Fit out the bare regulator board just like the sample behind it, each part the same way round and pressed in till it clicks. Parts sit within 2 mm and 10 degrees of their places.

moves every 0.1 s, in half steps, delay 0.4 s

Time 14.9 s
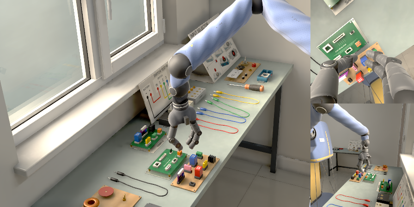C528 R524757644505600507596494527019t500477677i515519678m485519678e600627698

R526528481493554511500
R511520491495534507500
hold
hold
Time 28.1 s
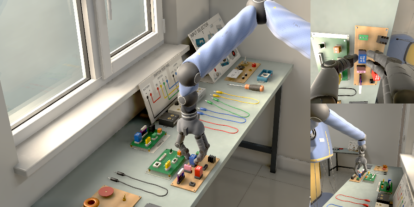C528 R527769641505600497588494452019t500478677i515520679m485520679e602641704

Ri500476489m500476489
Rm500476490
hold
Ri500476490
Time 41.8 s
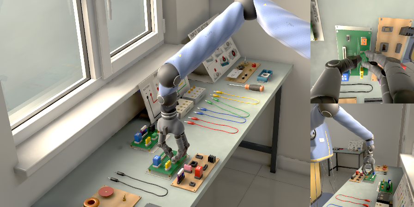C528 R508769644505600497587494450000t500490674i515515677m485509675e588633692

R502496498
R502492498
R502488498
Rt500520490i500481492m500489495
Rt500516493i500484494m500491497
hold
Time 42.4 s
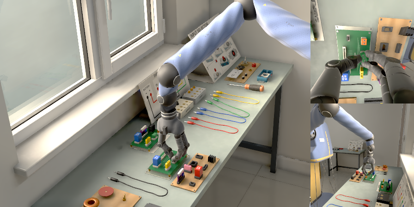C528 R508769644505600497587494450000t500490674i515516677m485509675e589632692

Rt500517492
hold
hold
R500498498500512498500
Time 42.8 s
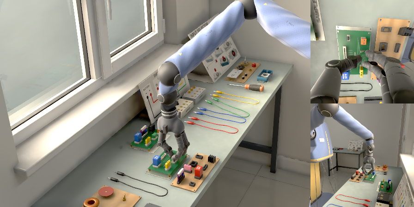C528 R508767644505600497587494450001t500489675i515516677m485509676e589632693

R498498498501524496500
R498498498503532496500
R498498496503534496500e489510495
R498498496501532496500t500519491i500481493m500489495
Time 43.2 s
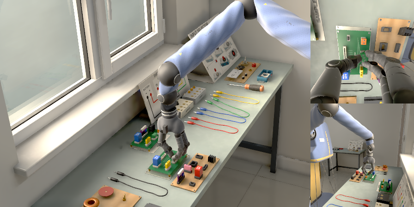C528 R508767644505600497585494448001t500489675i515516678m485509676e589632693

R498498496501528496500t500522489i500479492m500486494
R498498498502518498500t500521489m500487494
Rt500517491i500482492m500490495
hold
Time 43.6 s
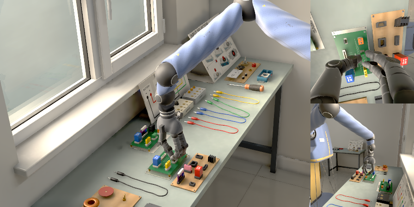C528 R508768644508600497572492431001t500489675i515516678m485509676e588634692

R502496498
hold
hold
R502502498
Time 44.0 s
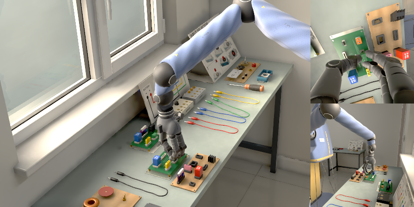C528 R507768644509600497564492424001t500489675i515516678m485509676e587635692

R502504498
R500506498
R500506498
Rt500519490i500481492m500489495
Rt500521489i500479491m500487494
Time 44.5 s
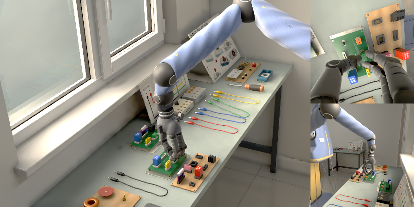C528 R507768644509600497565492424001t500489675i515516678m485509675e587635692

Rt500524487i500477490m500485493
Rt500525486i500476489m500484493
Ri500475489
R502504498
R502506500
hold
R502506498
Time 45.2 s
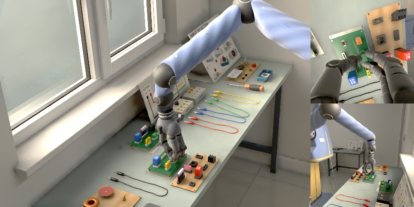C528 R507769644509600497565492424000t500490675i515516678m485509675e587636692

hold
hold
R502508498
R502512498
R502516498
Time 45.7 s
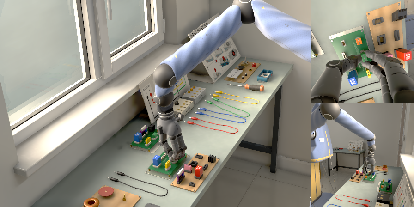C528 R507769644509600497565492424000t500490675i515516678m485509675e587636692

R502516498
Ri500476490m500484493
hold
hold
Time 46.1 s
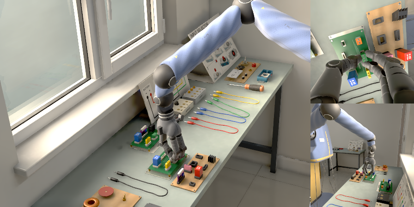C528 R507770644509600497565492424000t500490675i515516678m485509675e586637692

R502516498
R502520498
R502522500
hold
R502522498502500498500
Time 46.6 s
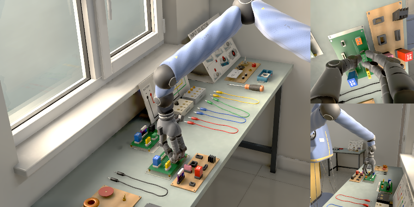C528 R507770644509600496565491424000t500490675i515516678m485509675e587637692

hold
hold
R502514498t500519490i500482493m500488496
R502508500t500507497i500494498m500496499
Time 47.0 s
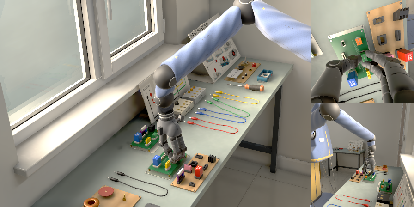C528 R507770644509600496565491424000t500490675i515516678m485509674e586637692

R502504498t500499500i500501500m500501500
R502500498t500498500i500502500m500502500
R502498498t500497500i500502500m500503501e496498497
R502496498t500496500i500503500m500504501e498492496
R504488498t500487501i500508500m500514503e500494498
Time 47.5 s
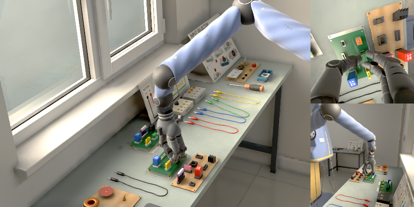C528 R507770644510599496565491424002t500490675i515517678m485510674e586637692

R506476497i500508500m500518504
R512458496t500491501i500504500m500519504
R522448497t500496501m500505502
R550458498500504502500i500499500m500498501
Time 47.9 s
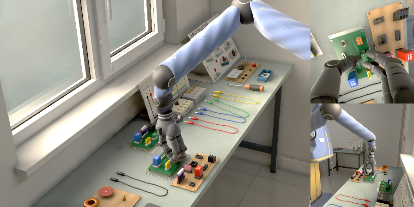C528 R507770644510599497565491424009t500485675i515521678m485513674e586636692

R576474498502506502500m500495500
R593488500500508502500t500499500e570492541
R593494498500510502500
R593498498500510502500
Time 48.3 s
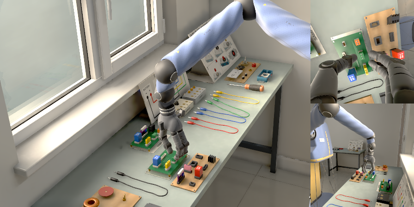C528 R511762644509600497565492424032t500474676i515526678m485530679e593631695

R590504496500510502500
R580512498500508502500
R564518498
R536520497500502498500e518514512
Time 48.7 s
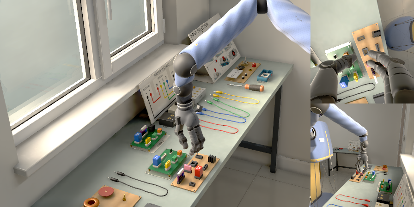C528 R527760644506600497560494421030t500473677i515526678m485526679e604629701

R514520498e501510504
R502512498
hold
hold
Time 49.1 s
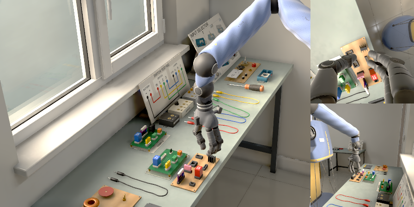C528 R544763644504600497556495417030t500473677i515526678m485526679e617633708

hold
R499504496
R500512498500498502500
R500522498
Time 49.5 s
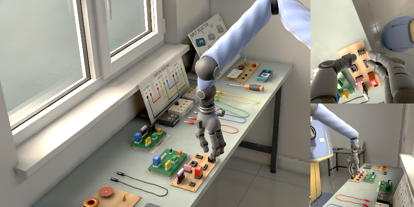C528 R545766644505600497556495417030t500473677i515526678m485526679e616633708

R500526498
R502524498
R502518498
R502508498
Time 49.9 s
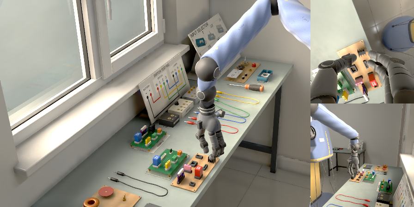C528 R545767644505600497556495418030t500473677i515526678m485526679e616635709

hold
hold
Rt500504500i500495500m500495500
R500498498t500505500m500494500
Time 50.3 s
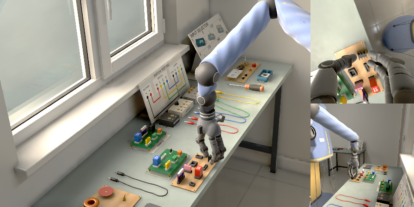C528 R545773644505600497556495418030t500473677i515526678m485526679e614638709

Rt500505500i500494500m500494500
Rt500502499i500498499m500497499
Rt500505499i500496499m500495499
Rt500506498i500495498m500495498
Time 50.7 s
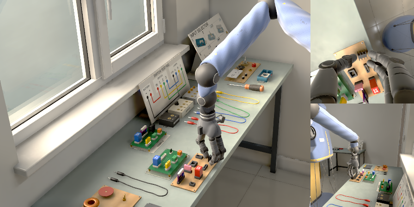C528 R545773644504600497556495418024t500476677i515523678m485522679e615638709

hold
Ri500494499
hold
hold
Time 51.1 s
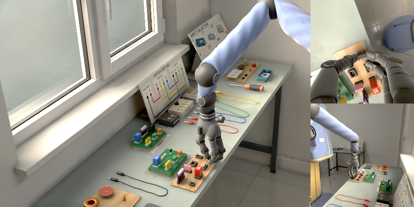C528 R545773644504600497556495418017t500479676i515520678m485518678e614638709

R502486498i500494498m500499500
R500472498500504500500
R490448501500516500500e516476500
R477432507502532500500e516466498
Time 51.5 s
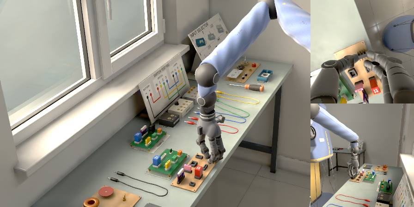C528 R545773644504600497556495418015t500480676i515520678m485515677e614638709

R450432519502560502500e505474493
R423446532502584502500t500503499e491490493
R406470540502600500500e475510493
R399486543500606502500e464522490
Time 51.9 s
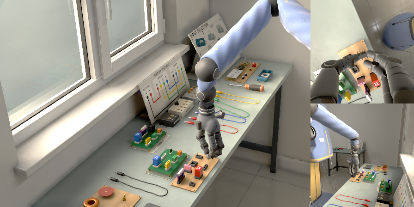C528 R543764645504600497546496412014t500480676i515520678m485514677e617633709

R399500543500608502500i500495498m500501500e461530491
R402504541500604502500e456534490
R416518535500588502500e459538491
R433528527501566504500e465540492
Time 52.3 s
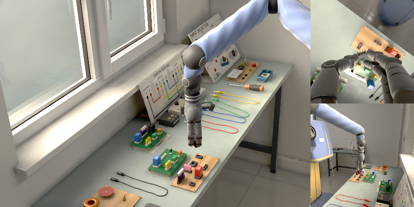C528 R524756653501600496480496402015t500480676i515520678m485514677e612633707

R462532515501538504500
R487526506t500504499i500494498m500499500
R500514500502502502500
hold
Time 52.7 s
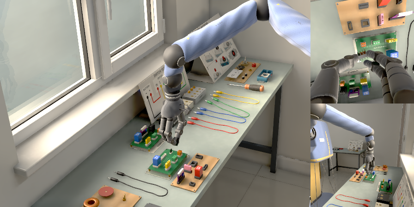C528 R506760661498600495426495433015t500480676i515520678m485515677e604640704

hold
hold
R501500496t500503499i500495498m500501500
R501502496i500495499
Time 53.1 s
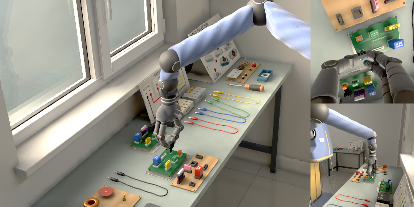C528 R504764662497600496421495438015t500480676i515520678m485514677e602643704

R501504496t500502500
R502506498500500498500t500503499
R502510498
R500512498t500503499
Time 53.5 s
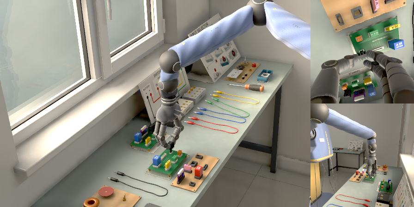C528 R504764662497600496422495438015t500480676i515520678m485515677e602643704

R500512498t500502500i500496499m500501501
R502510498
R501504496t500501500i500497499
Rm500501500
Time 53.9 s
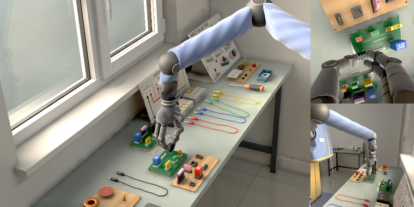C528 R504767662498600496421496438015t500480676i515520678m485515677e601644704

hold
Ri500498499
Rt500501499
Rt500501500i500499500
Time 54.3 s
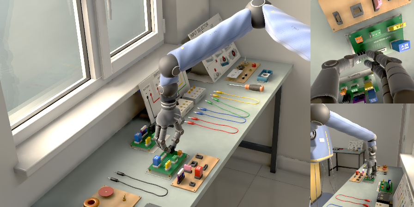C528 R504769662497600496421496438017t500479677i515520678m485517677e601645704

Rt500499500i500501500
Rt500498500i500502500m500502500
Rt500496500i500504500m500504500
Rt500496500i500504500m500505500
Rm500505500
Rt500499500i500501500
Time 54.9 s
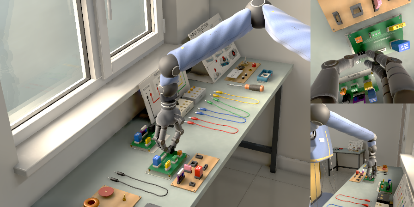C528 R504768662497600496421496438018t500478677i515521679m485517677e601645704

Rm500502501
R502486498
R500472498
R497466494
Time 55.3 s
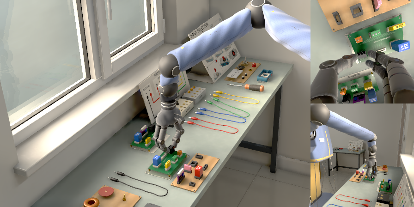C528 R504768662497600496421496438027t500474677i515525678m485522677e601645704

R494468487e493484493
R487480475e480490486
R480490468e472500483
R483502474e476506487
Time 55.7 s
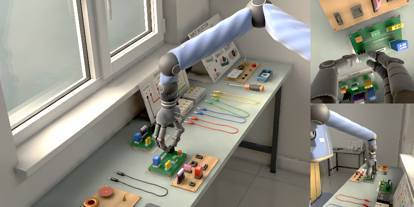C528 R504765662497600496421495438028t500474677i515525679m485524678e602643704

R490506485
R499508492
R501508496
R502510498
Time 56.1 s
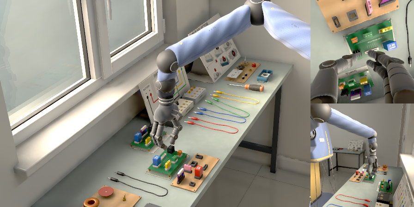C528 R501762657497600496422496438028t500474677i515525679m485524678e597642701

R502514498
R500516498
R499518496
hold
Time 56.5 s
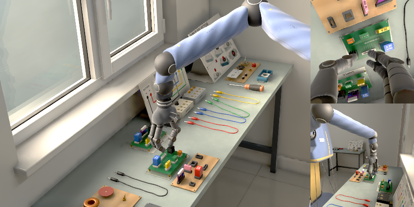C528 R500764656498600496421496438027t500475677i515525679m485524678e596642701

Rt500500501
hold
R502516498
hold
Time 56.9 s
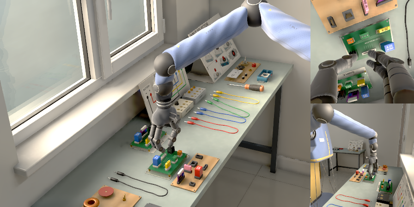C528 R500764656498600497421497438028t500474676i515525679m485524678e595642700

R502506498
R501494496
R501468494496496502500
R504442487498490502500t500501501
R514428466500468502500t500501500e509456493
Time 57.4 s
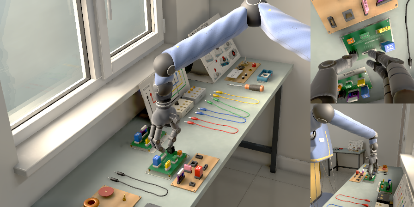C528 R500764656499600497421497438027t500474676i515525679m485524678e595642700

R521436441500442500500e496450482
R526456422500416498500e483454474
R529478412500400498500e474462469
R529492410500392498500e467470466
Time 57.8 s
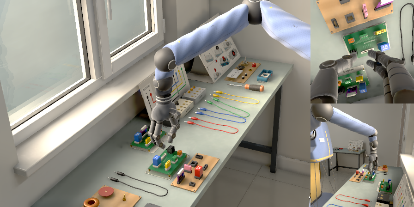C528 R501755654498600496428496430027t500475677i515525679m485524678e598637700

R531498409498392496500t500499500e465472464
R531508409496390497500e461482465
R529520414494390497500e459488463
R523536430494394497500e459498467
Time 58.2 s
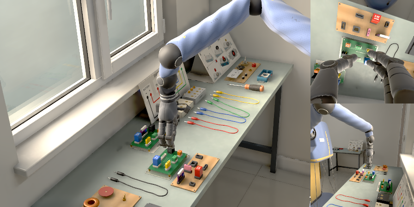C528 R507749636501600497488497401027t500475677i515525679m485524678e593627694

R518544449494402499500e462506473
R511540472494426499500e474512483
R504526487494452499500e485510492
R502512498498478500500e494510499
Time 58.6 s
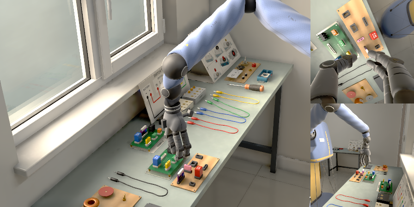C528 R513754619506600496562493422027t500474677i515525679m485524678e585623685

Re498506502
R502498498500500500500
hold
hold
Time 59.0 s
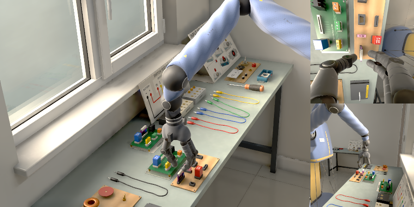C528 R514760616508600496587491452028t500474677i515525679m485524678e581624682

hold
R498504496t500505500i500495500m500495500
R497512494t500504499i500497499m500498499
R498522496500500502500t500507498i500495499m500495499
R500526498t500502500i500498500m500499500
R502524498t500503499i500497499m500497499
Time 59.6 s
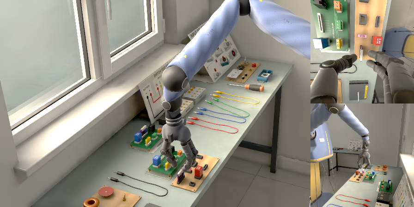C528 R514761616508600496587491452026t500475677i515524679m485523678e580625682

R502518498t500499500i500499500m500500501
R502508498t500503499i500497499m500498499
Rt500500501i500500501m500501500
Rt500503499i500498499m500498499
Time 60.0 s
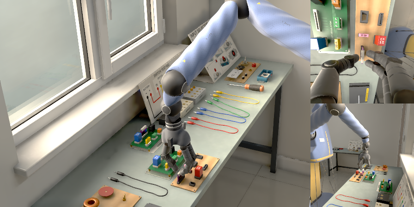C528 R513766616508600496588491452017t500480676i515520678m485519678e579629683

R500498498t500504499i500497499m500497499
Rt500503501i500497501m500498501
Ri500498501m500498501
Rt500502501i500497501m500497501
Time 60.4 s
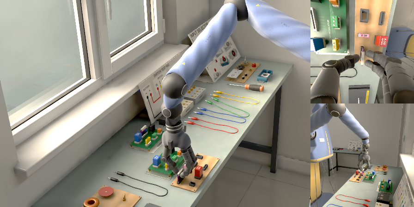C528 R514767616508600496588492452014t500482676i515518678m485519677e578630683

Rt500505500i500495500m500496500
Rt500505500i500495500m500495500
Rt500501500i500499500m500499500
Rt500511495i500491496m500491497
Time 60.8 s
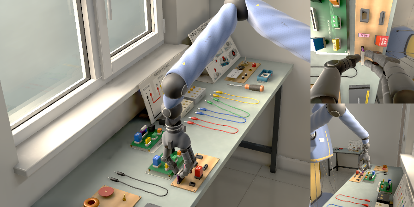C528 R513768616508600496588492452008t500485677i515515678m485516678e578630683

Rt500522488i500483491m500483492
Rt500529483i500477488m500477488
Rm500478489
Ri500477489m500478489
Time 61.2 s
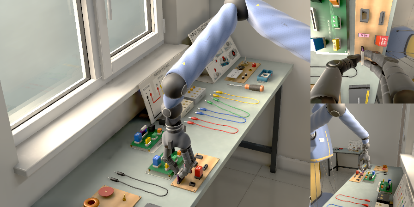C528 R513767616508600496588492452004t500487677i515513679m485514678e578630683

hold
hold
R502486498
R500472498
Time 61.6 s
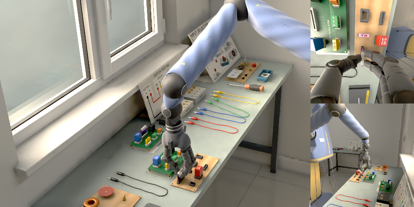C528 R513768616508600496588492452001t500488676i515512678m485513678e578630683

R497450504e514470498
R492436517e520462499
R478438545e525468507
R465456571e524482511
R455476588e517494510
R453490593502502500500e511500509
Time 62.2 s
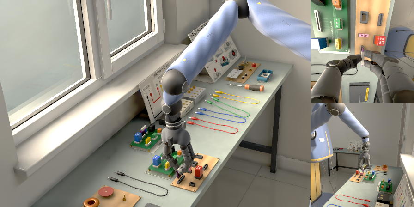C528 R513761617507600496588492452001t500488676i515512678m485513678e582624683

R455498592
R457506588
R469524569
R479540541
